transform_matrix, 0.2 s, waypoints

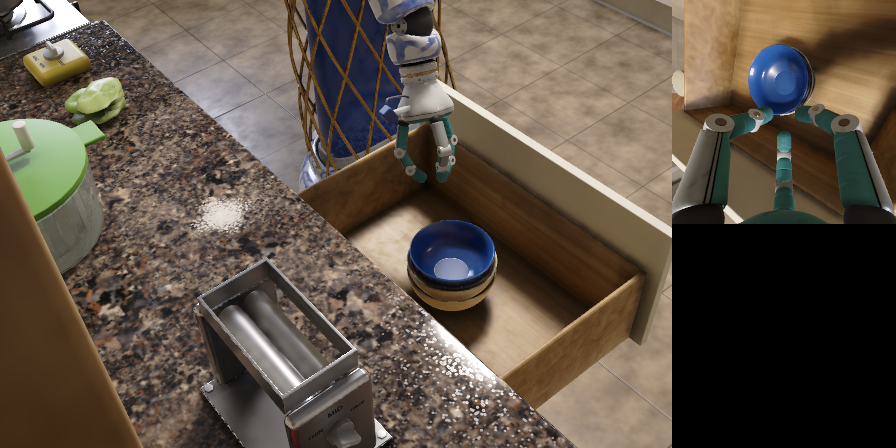R 664 -443 211, 48 -20 -86, -83 23 -51, 30, tips 0 -23 146, 20 12 146, -20 12 146. Camera 1415 -1117 1096, -60 38 -70, 59 80 -8
matrix: -0.298 -0.828 0.476 0.664 -0.953 0.230 -0.197 -0.443 0.054 -0.512 -0.857 0.211; gripper: 0.030; thumb: 0.000 -0.023 0.146; index: 0.020 0.012 0.146; middle: -0.020 0.012 0.146

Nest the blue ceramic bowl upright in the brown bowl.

matrix: -0.296 -0.829 0.475 0.665 -0.954 0.231 -0.192 -0.442 0.049 -0.510 -0.859 0.234; index: 0.020 0.011 0.146
